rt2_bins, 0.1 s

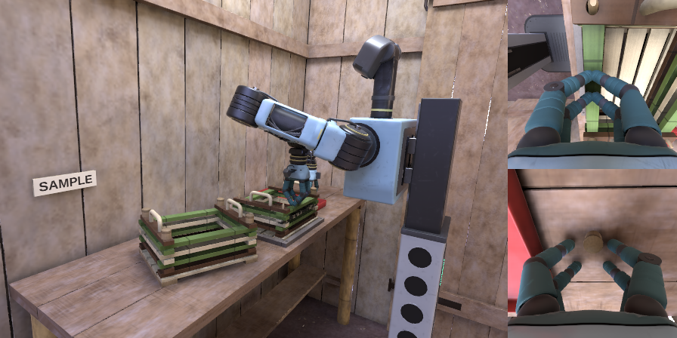R 453 -437 15, 0 0 -100, -1 -100 0, 43, tips 19 -31 131, 19 28 131, -19 24 131, -19 -25 131. L 299 35 121, 0 0 -100, 100 -1 0, 0, tips 19 5 131, 19 -6 131, -19 -5 131, -19 5 131. Base. Camera -173 1026 437, 54 -82 -19, -83 -56 4

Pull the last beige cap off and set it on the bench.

0 126 130 138 128 128 125 160 128 133 128 128 128 128 128 127 128 128 132 129 128 128 128 128 128 128 254 128 129 128 128 126 128 128 127 128 128 130 128 128 128 128
